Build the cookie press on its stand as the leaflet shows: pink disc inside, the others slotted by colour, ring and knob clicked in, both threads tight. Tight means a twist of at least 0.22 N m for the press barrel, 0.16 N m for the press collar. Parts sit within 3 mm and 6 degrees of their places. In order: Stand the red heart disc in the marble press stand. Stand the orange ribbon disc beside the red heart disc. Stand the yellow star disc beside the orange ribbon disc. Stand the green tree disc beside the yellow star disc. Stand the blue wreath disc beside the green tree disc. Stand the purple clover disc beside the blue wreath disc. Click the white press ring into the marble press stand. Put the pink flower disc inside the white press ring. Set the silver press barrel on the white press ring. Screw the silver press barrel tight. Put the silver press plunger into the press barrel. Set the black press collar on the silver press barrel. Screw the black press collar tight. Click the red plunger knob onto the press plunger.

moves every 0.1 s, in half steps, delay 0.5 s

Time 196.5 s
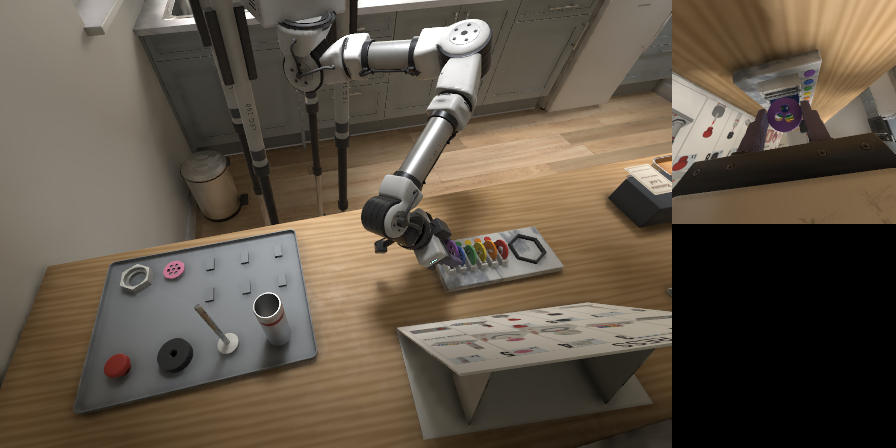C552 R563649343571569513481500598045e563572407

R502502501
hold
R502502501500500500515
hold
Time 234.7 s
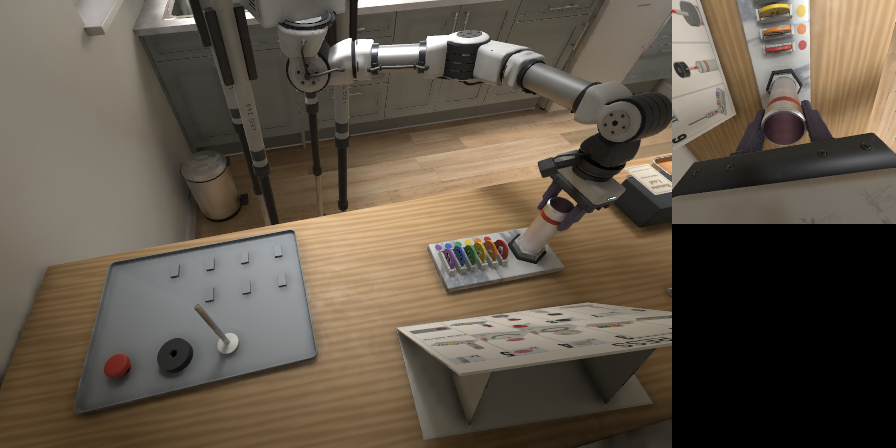C552 R611630352500600500481500598048e574584434

hold
hold
hold
hold
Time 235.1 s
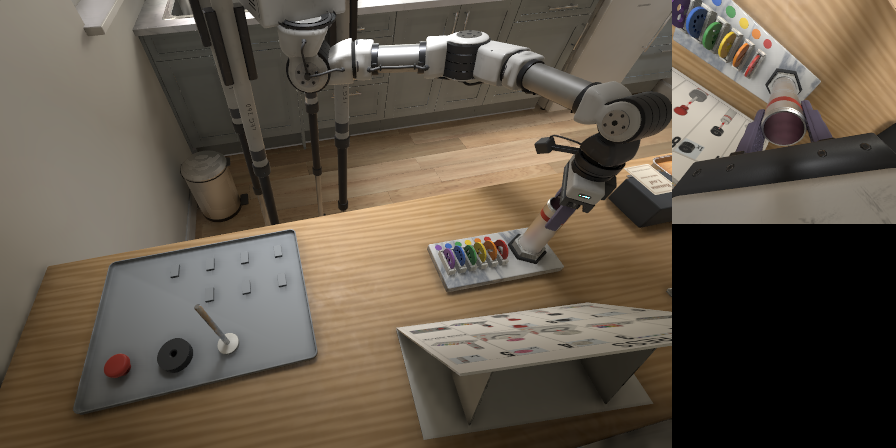C552 R611631353500600500552500585048e574584434

R500498500500496500500
R500498500500476500500
R500498500500452500500
R500500500500422500500
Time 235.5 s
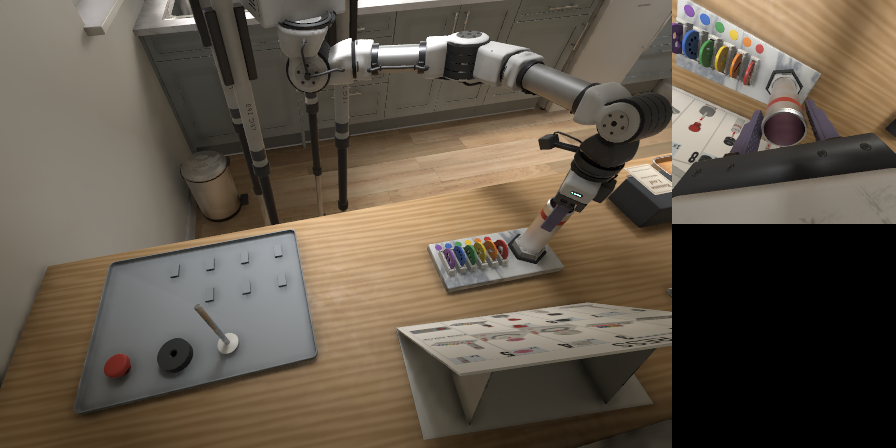C552 R611631353500600500563500577061e574585434

R500500500500402500500
R500500500500392500500
R500500500500392500500
R500500500500390500500e500502500
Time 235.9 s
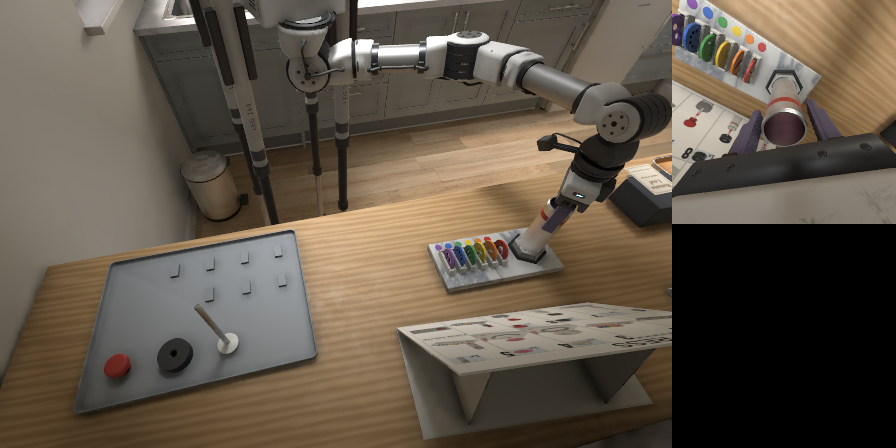C552 R611631353500600500554500584061e574585434

R500500500500390500500
R500500500500390500500
R500500500500392500500
R500500500500392500500
